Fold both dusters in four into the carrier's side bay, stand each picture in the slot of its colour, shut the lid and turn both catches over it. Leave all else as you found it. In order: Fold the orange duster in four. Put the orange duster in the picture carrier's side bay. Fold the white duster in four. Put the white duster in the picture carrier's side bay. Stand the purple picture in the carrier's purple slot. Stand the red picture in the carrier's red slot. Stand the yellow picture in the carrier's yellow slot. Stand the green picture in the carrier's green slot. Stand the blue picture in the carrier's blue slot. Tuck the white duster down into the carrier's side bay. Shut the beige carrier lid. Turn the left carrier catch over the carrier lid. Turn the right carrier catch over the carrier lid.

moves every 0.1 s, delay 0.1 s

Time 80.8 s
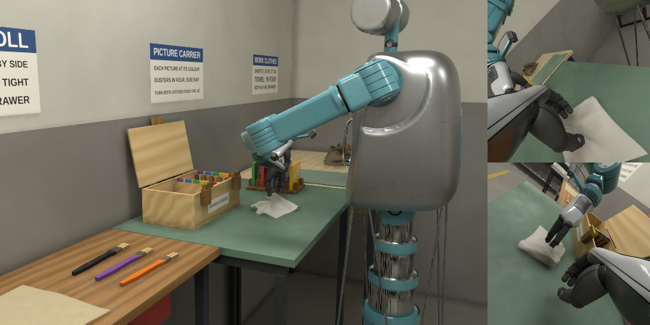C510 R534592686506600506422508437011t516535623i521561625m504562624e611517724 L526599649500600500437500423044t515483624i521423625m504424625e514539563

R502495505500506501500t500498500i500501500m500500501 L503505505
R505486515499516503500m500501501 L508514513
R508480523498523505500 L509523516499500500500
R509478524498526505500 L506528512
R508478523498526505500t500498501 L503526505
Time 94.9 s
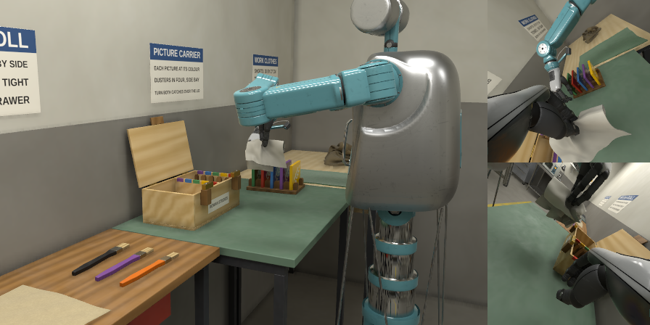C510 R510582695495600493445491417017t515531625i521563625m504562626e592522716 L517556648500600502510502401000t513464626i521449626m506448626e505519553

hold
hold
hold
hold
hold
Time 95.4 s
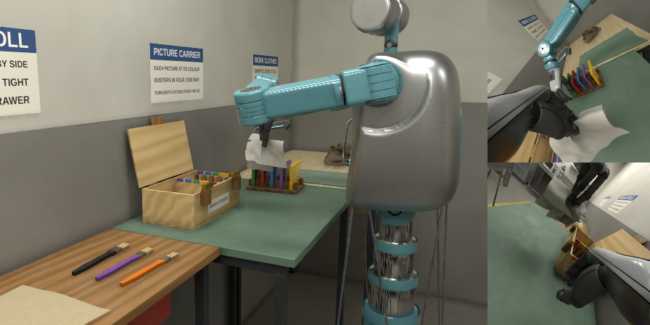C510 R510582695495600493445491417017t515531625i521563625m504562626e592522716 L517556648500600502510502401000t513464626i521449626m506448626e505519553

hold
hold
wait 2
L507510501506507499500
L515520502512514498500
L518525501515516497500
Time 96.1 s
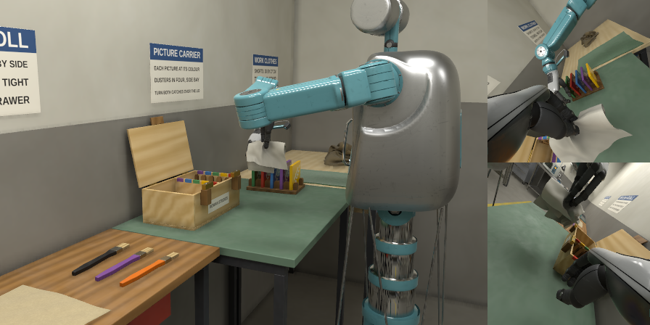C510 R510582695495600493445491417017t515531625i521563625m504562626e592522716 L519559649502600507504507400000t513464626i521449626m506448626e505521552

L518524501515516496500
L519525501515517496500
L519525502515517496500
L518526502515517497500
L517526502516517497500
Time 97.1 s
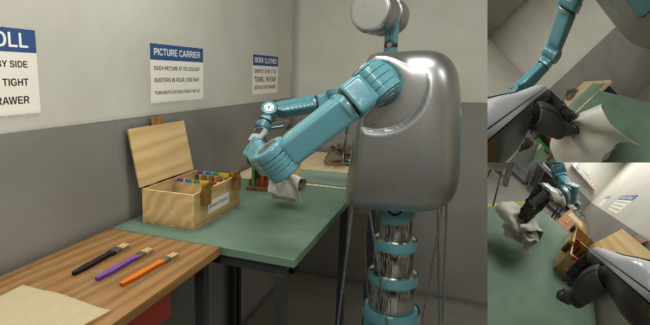C510 R510582695495600493445491417017t515531625i521563625m504562626e592522716 L537585652529584547458555428000t514464626i521448626m506448626e520552543

R507506493501501500500 L495526489
R513509487501503500500 L491521485
R517511483500504499500 L488515482
R518512481500503499500 L487513480499500501500e500499487
R519513480501503500500 L488513480498500501500e499497487
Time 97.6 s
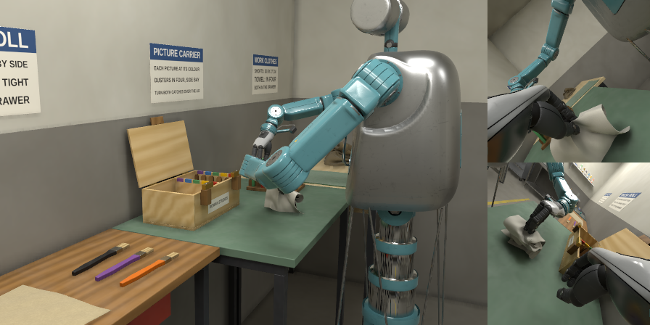C510 R516586689496600494442493419014t515533625i521562625m504562626e598523719 L533596644529583548457556429000t514464626i521448626m506448626e525558540

R519514481501503500500 L488514480497500501500
R519513481500503499500 L489514481496500502500
R518512481500504499500e510498504 L489513482495500503500
R518513481500504500500e509497504 L489512483494500504500
R517512482500503500500 L490510485494500504500
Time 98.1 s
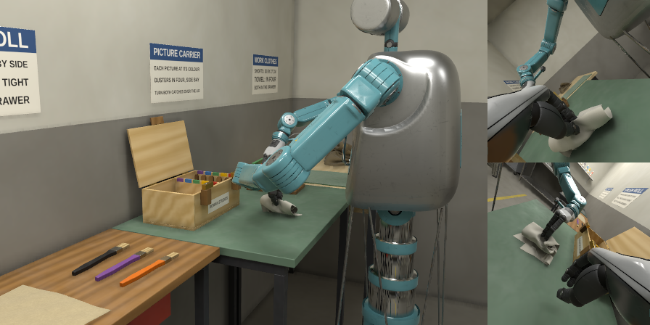C510 R526593679496600496436494423014t515533625i521562625m504562626e605523721 L527604634525587542455549425000t514464626i521448626m506448626e525557534

R515510484500502499500 L493509488494500504500
R511507489 L495506491495500502500
R506504494500501500500 L497504495497500501500
hold
hold
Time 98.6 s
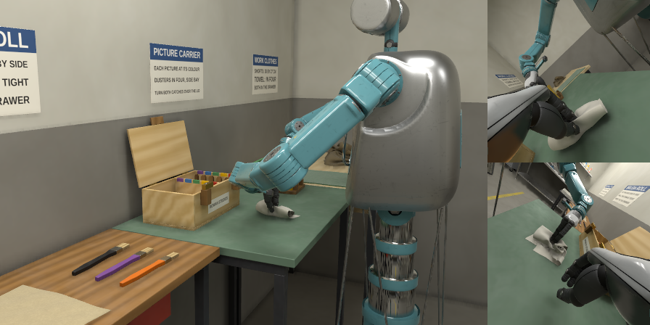C510 R532597673496600496434495425014t515533625i521562625m504562626e607523722 L524607629521591535453541422000t514464626i521449626m506448626e523555531

R500500500
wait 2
Lt504467486i498520491m499508495
Lt502488495i499501498m498494499
L500500499t501513499i500480500m498482500
Lt501523499i501474499m499478500
Lt501527499i500475498m499482499
Lt500515499i500487499m500487499
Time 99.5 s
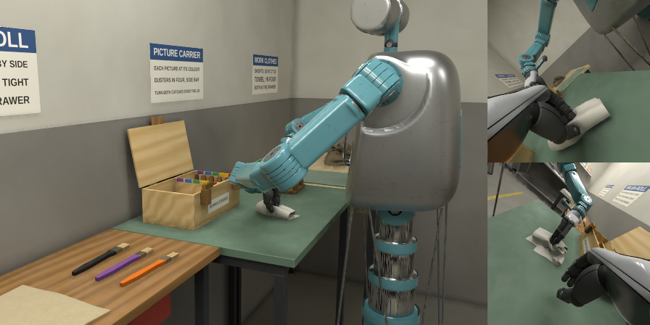C510 R532597673496600496434495425014t515533625i521562625m504562626e607523722 L524607629521591535453541422024t515472625i521433626m504433626e523555531

Lt500504500m500493500
Li500500501
hold
hold
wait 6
L500498501499500501500
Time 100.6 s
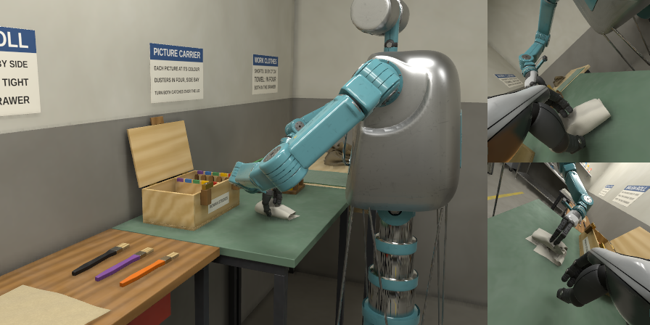C510 R532597673496600496434495425014t515533625i521562625m504562626e607523722 L524607629521591535453541422050t515486625i521421626m504420625e523555531

L500495501
L500493500498500501500
L500493499498500501500
L499489499497500502500
L497481496495500503500
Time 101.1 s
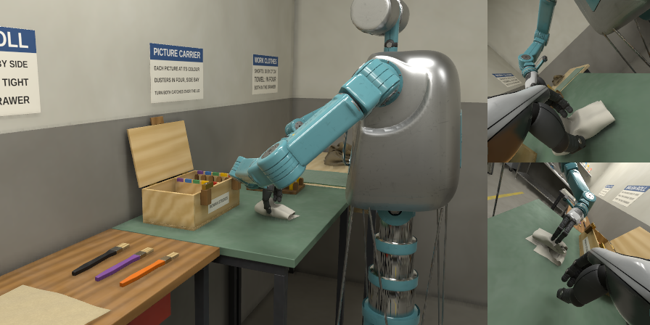C510 R532597673496600496434495425014t515533625i521562625m504562626e607523722 L523605629519593532452537421050t515486625i521421626m504420625e522553530

L497476495494500504500
L497476494494500504500e486478495
L498482496495501503500
L498488497
L499494499498500500500
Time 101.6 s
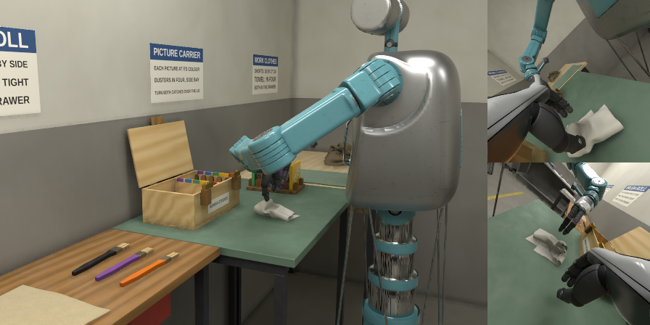C510 R532597673496600496434495425014t515533625i521562625m504562626e607523722 L522594626513596523450527418050t515486625i521421626m504420625e516544528

hold
L500500500
hold
hold
L507505504493500504500t500497500i500503500m500503500
L514510508486499508500t500494500i500505500m500505500
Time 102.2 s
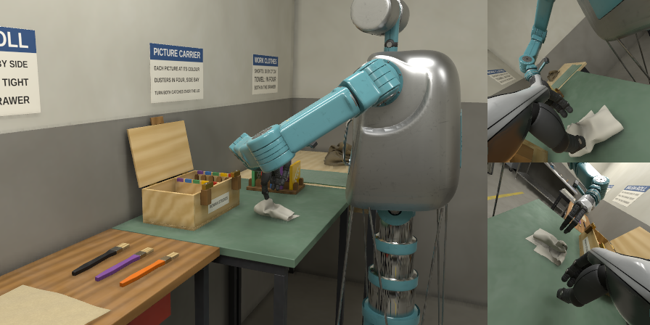C510 R532597673496600496434495425014t515533625i521562625m504562626e607523722 L522594626513597521450524417050t515486625i521421626m504421625e515543528

L516511510483498510500i500506500
L515512510483498510500t500495500i500505500m500505500
L514514508485499509500t500497499m500501500
L511517507487499508500t501488497i500508498m500504499
L506521504492499505500t500498500i500503500m500501500
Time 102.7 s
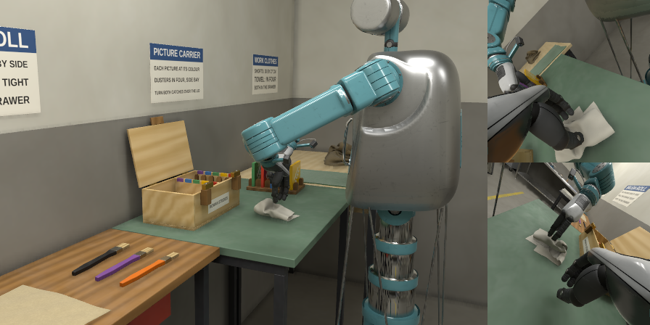C510 R532597673496600496434495425014t515533625i521562625m504562626e607523722 L529601629496600492451491413036t515478624i521428626m504427625e511539542

L502523501t500492499i500506499m500503500
L501518499t499505502i500496501m500500501
L501511500
hold
Lt500502500i500499500
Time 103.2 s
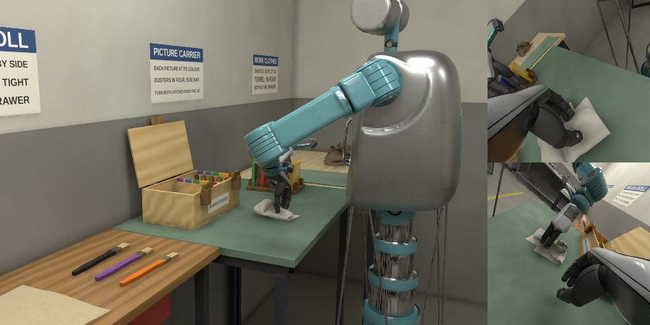C510 R532597673496600496434495425014t515533625i521562625m504562626e607523722 L530609630493599487451486414031t515476625i521430625m504428625e513543547

L499500500
Lt500492500i500506500m500506500
Lt500493500i500505500
Lt500494500i500505500m500506500
Lt500494500i500506500m500506500
Lm500506500
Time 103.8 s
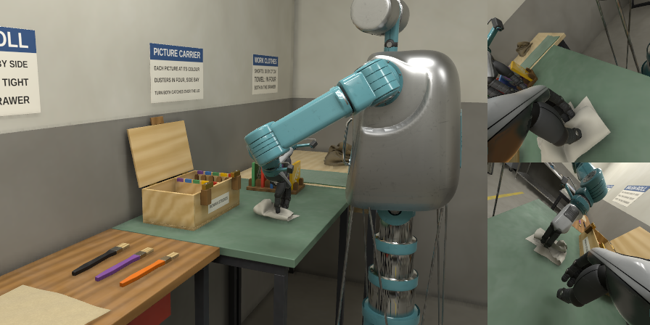C510 R532597673496600496434495425014t515533625i521562625m504562626e607523722 L530609630493599488452486414022t515471625i521434625m504434626e513543547

Lt500494500i500506500m500506500
Lt500494500i500506500m500506500
Lt500494500i500506500m500506500
Lt500494499i500506499m500506499
Lt500493499i500507499m500506499
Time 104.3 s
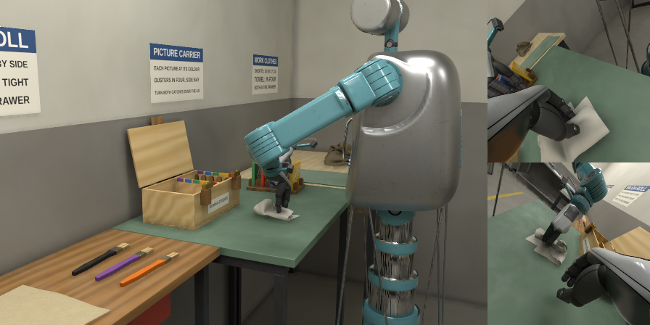C510 R532597673496600496434495425014t515533625i521562625m504562626e607523722 L530609630493599488452486414006t515463625i521442626m504443626e513543547

Lt500493500i500506500m500506500
Lm500505500
Lt500498499i500508498m500506499
Lt501488496i499509497m500504498
Lt502473491i498518493m501510496
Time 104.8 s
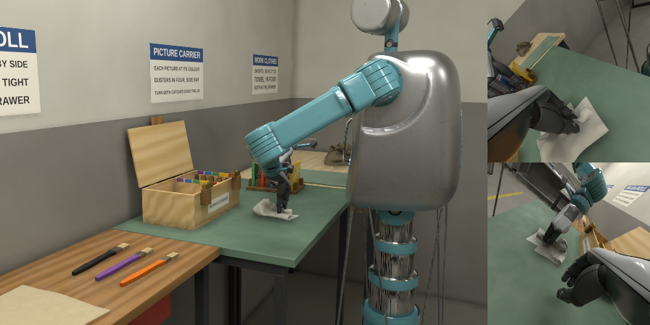C510 R532597673496600496434495425014t515533625i521562625m504562626e607523722 L530609630493599488452486414000t515462626i521447627m504449627e513543547

Lt503462484i497523489m501512493
Lt504460483i497525488m501513493
Lt504460482i497526487m501514492
hold
hold
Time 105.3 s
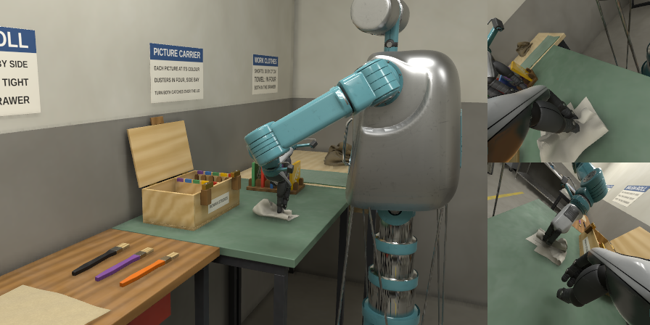C510 R532597673496600496434495425014t515533625i521562625m504562626e607523722 L530609630493599488452486414000t515461626i522447627m504449627e513543547

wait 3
L500500500
hold
L500499500
hold
L500499500
L500498500
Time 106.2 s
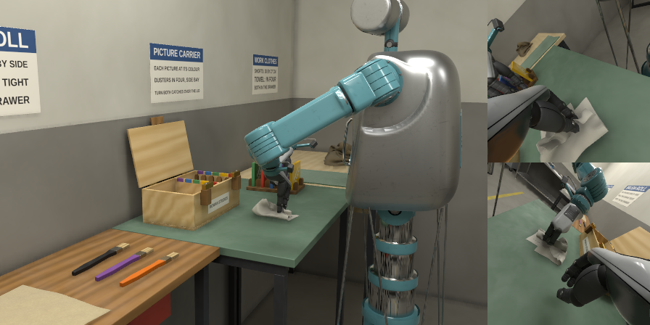C510 R532597673496600496434495425014t515533625i521562625m504562626e607523722 L530609630493599488451486414000t515460626i522447627m502449627e513543547

L500496500
L498493498502500499500
L496490493504500498500
L495489489505500497500
L494489488505500497500
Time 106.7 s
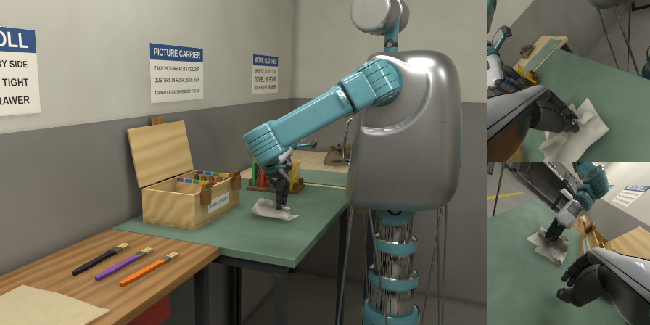C510 R532597673496600496434495425014t515533625i521562625m504562626e607523722 L529605628495599491451490413000t515460626i522447627m502449627e513542544

L494489490505500497500
L495491492504500498500
L496493493503500498500
L498495495502500498500
L498497497502500499500
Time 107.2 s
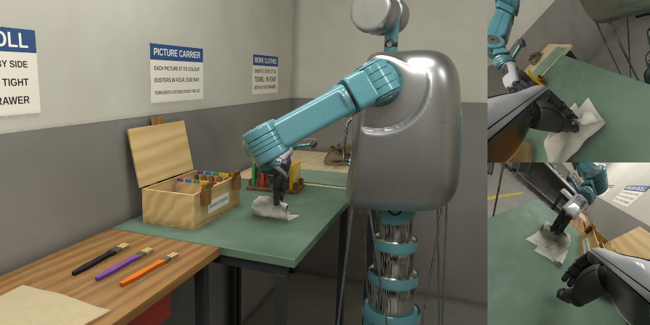C510 R532597673496600496434495425014t515533625i521562625m504562626e607523722 L526601624499600499451499413000t515460626i522447627m502449627e512540535

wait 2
L500500500
hold
R500500498 L500500499
R503503485499501502500 L496501494503501498500
R505505472497501503500 L493502488506501496500
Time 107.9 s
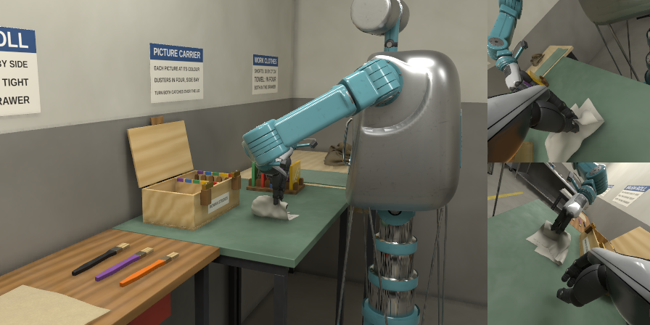C510 R532597673496600496434495425014t515533625i521562625m504562626e607523722 L526600623500600500451500413000t515460626i522447627m502449627e512540533

R507506464496501504500 L491503485508501495500
R507506464495501504500 L491504485509501495500
R507506465495501504500 L491504487509500496500
R507506464495502504500 L492506487508500496500
R507506464495502505500 L492508487508500495500
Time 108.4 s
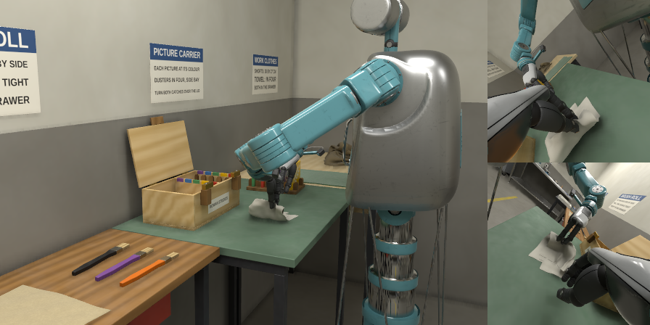C510 R535600656490599489433485427014t515533625i521562625m504562626e606528720 L522601617508599514450516415000t515460626i522447627m502449627e516542523

R507506465495502505500 L493509487508500495500e508506488
R506506467496501504500 L494508489507500496500
R505505471496501504500 L495507491506501497500
R504503480 L496505494504500497500
R503502490 L498504496503500498500
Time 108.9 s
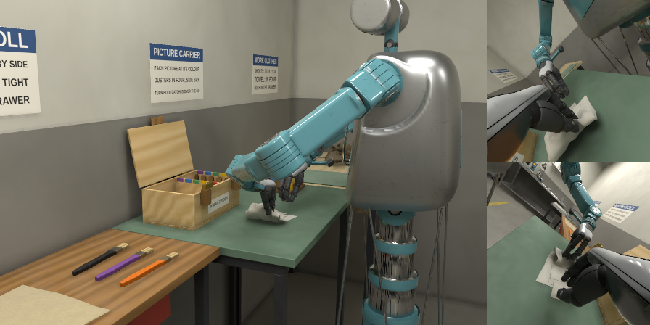C510 R538603637482597482432474431014t515533625i521562625m504562626e609542714 L519605611515595527452531418000t515460626i522447627m502449627e520546517

R501501496 L498502498
hold
L500500500
hold
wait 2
Re504504498
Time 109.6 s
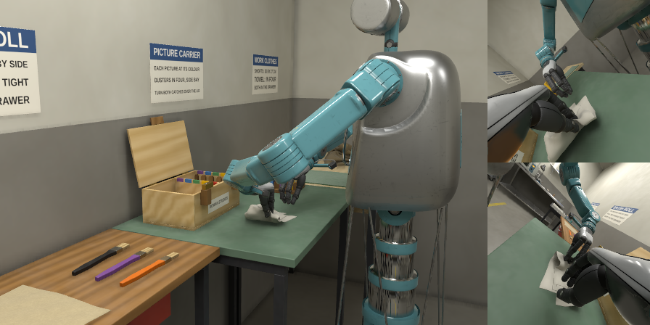C510 R538603635481596481433473431014t515533625i521562625m504562626e609545713 L518606610517594530452534419000t515460626i522447627m502449627e521547516

Re511513494
Re516520490
Re518523487
Re519524484
Re519525481
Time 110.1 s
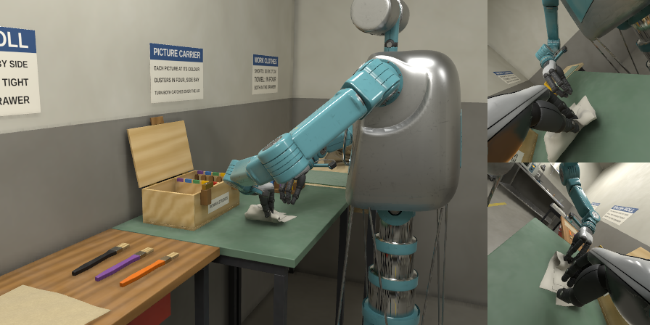C510 R538603635481596481433473431014t515533625i521562625m504562626e615552709 L518606610517594529452534419000t515460626i522447627m502449627e521547516

Re519525478
Re518525475
Re517525471
Re516525467
Re515524463
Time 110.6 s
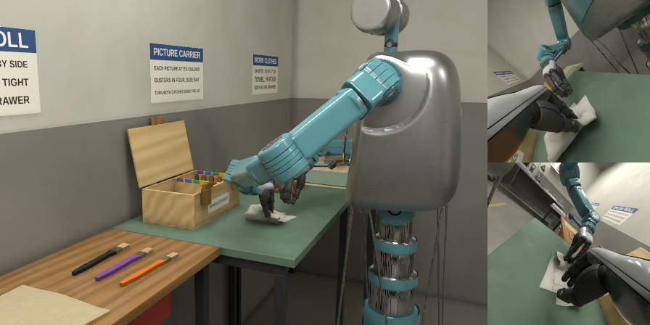C510 R538603635481596481433473431014t515533625i521562625m504562626e624565697 L518606610517594530452534419000t515460626i522447627m502449627e521547516

Re513523460
Re510521456
Re508518455
Re504511468
hold
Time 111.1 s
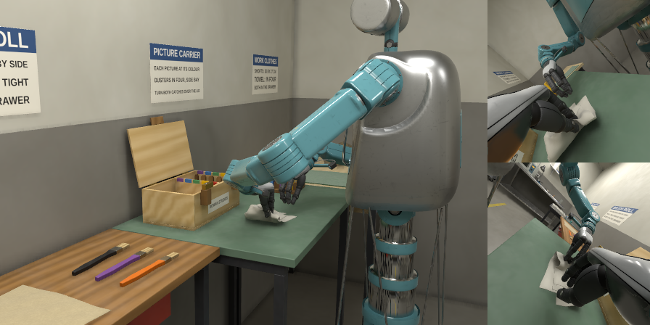C510 R538603635481596480433473431014t515533625i521562625m504562626e630576676 L518606610517594529452534419000t515460626i522447627m502449627e521547516

hold
R503486510500504500500t500499500m500501500 L500482503499496500500
R507474520499507499500t500498500i500501500 L500463505498492500500
R511475531499510498500 L499453505498489501500
R513483539499513498500e520495511 L497454505498487501500
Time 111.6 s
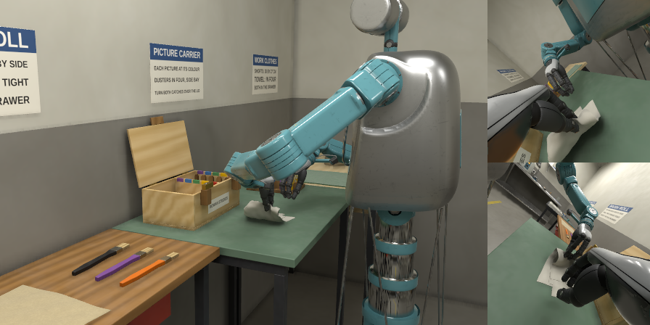C510 R540598639480596481429473435015t515532625i521562625m504562626e632577674 L518599611515595529457533416000t515460626i522447627m502449627e520543514

R515488544498515497500e524494509 L494453504498483501500
R516491546498516497500 L491452503498480500500
R516492547499517497500 L489451502498478499500
R515493547499517497500 L488452502498477499500
R515492547499516497500 L485455502497477500500
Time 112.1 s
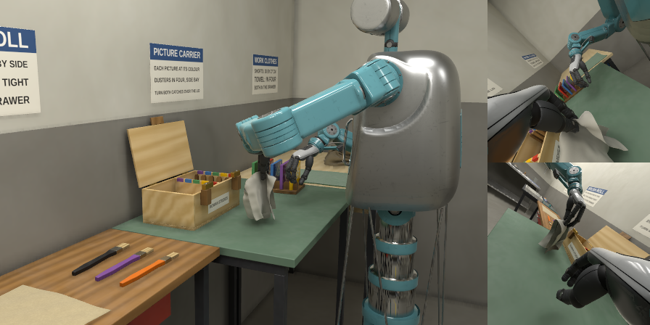C510 R547592659480597483415475454017t515531625i521563625m504562626e644573680 L515576613505596528481529406000t515460626i522447627m502449627e516529507

R516492547499516497500e518492505 L482459503497477500500
R516492548499516497500e516493503 L476466504498476499500
R516492548499516497500 L470474505499476499500
R515492548499517497500 L463483507499477499500e491495514
R515493547499517497500 L458490508499477500500e490496518
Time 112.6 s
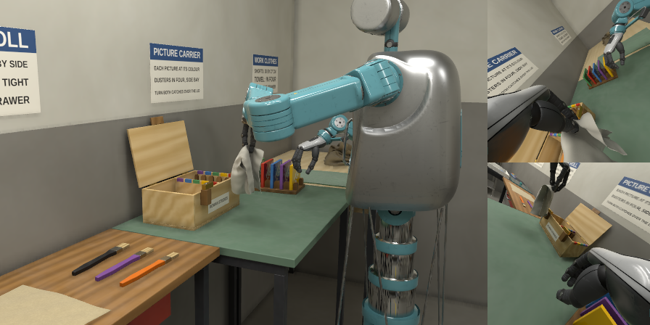C510 R556587687481597487403479485017t515531625i521563625m504562626e654568684 L502554615494597523526524406000t514460626i522447627m502449627e513522509

R516493547499516497500 L455495508499477500500
R516492547499516497500 L453498508499477500500
R516491547499517498500 L452499509500477500500
R516492548499517497500 L452498509500477500500
R516492548499516497500 L451498509499477500500
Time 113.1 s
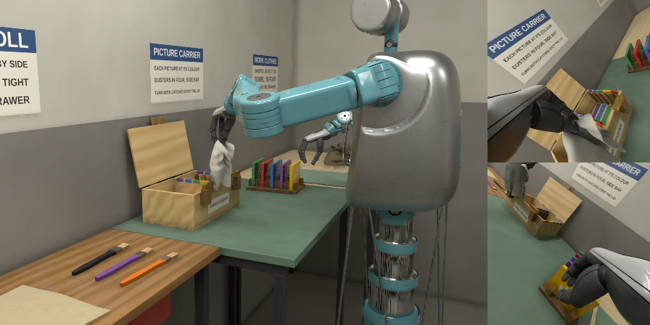C510 R564582712482598490403484516017t515531625i521563625m504562626e658564687 L478551619486597518562523425000t514460626i522447626m502449627e508522520

R515492547499516497500e496495510 L451499509499477500500
R515492545499516497500 L454499508499478500500
R513493541499514498500 L459500507499480500500
R509495527500509499500 L473500505499486500500
R504498513500505499500 L487500503500493500500
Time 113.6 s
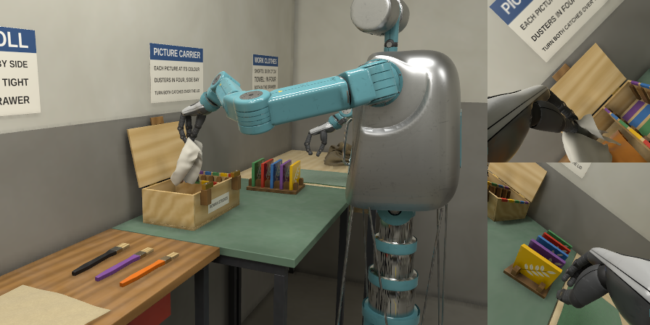C510 R572579734484598492409489541017t515531625i521563625m504562626e656561693 L456550622482598511585521452000t514460626i522447626m502449627e505522538

hold
L499501500
R500500500
hold
hold
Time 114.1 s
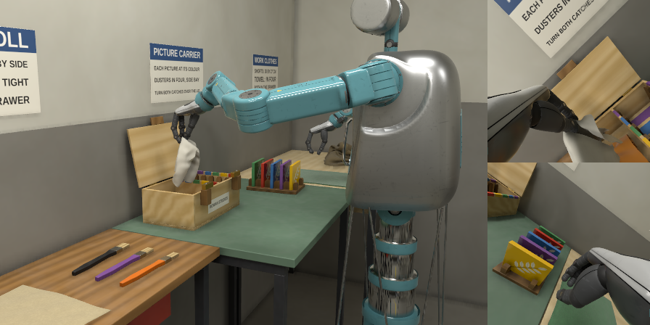C510 R574578740485599492412490547017t515531625i521563625m504562626e656560694 L450550624481598509589521460000t514460626i522447626m502449627e505521541

hold
hold
hold
hold
hold
